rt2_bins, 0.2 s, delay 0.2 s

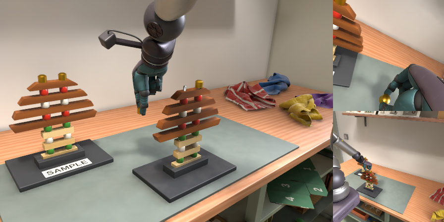R 553 164 173, 0 0 -100, 92 -39 0, 4, tips 16 34 124, 16 62 125, 6 45 63, -10 41 57, -21 41 52. Base. Camera 29 537 394, 71 -62 -33, -64 -77 4

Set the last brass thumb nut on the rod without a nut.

0 111 114 150 128 128 134 255 128 128 128 128 128 128 128 128 128 128 129 127 128 128 128 128 128 128
